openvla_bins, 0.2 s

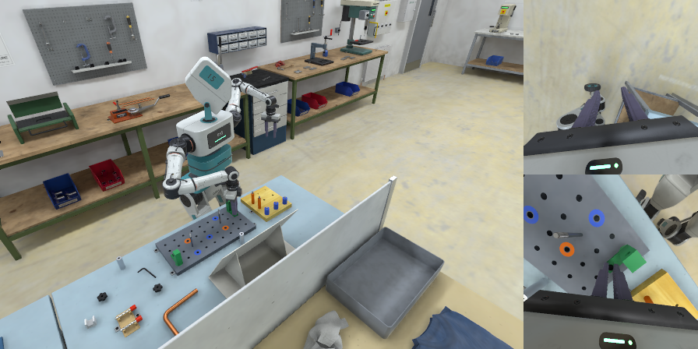R -151 209 1662, 2 83 56, 18 -55 81, 11. L 66 -284 2146, 2 83 56, 91 22 -35, 50. Base. Camera 1147, -2 -83 -56

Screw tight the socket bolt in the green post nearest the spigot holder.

128 128 128 128 128 128 0 128 128 128 128 128 128 100 128 128 128
